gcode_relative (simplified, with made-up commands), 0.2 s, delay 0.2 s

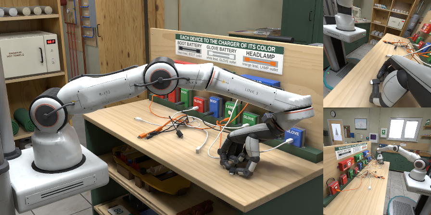R 510 -339 -3, -38 0 -93, -4 100 1, 10, tips 26 45 154, 25 90 156, 9 62 105, -14 57 94, -30 56 84. Base. Camera -312 -1111 570, 55 78 -30, 81 -58 -2

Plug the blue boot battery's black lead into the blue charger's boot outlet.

G91 G1 X0.0 Y0.0 Z0.0 A0.0 B0.0 C0.0 S4.1
M100 (thumb) 0.1 3.2 -0.6
M100 (index) 1.2 -4.2 -0.5
